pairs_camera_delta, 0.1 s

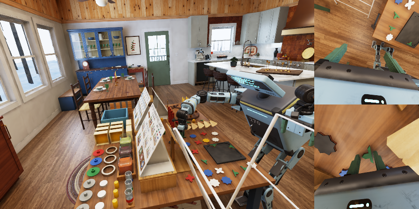R 214 272 1383, 6 93 35, 42 -34 84, 39. L 649 149 756, 6 94 35, -31 -31 90, 110. Base. Camera 763, -6 -94 -35

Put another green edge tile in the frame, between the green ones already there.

R: position x=+0 y=+0 z=+0 grip=-13 | L: position x=+0 y=+0 z=+0
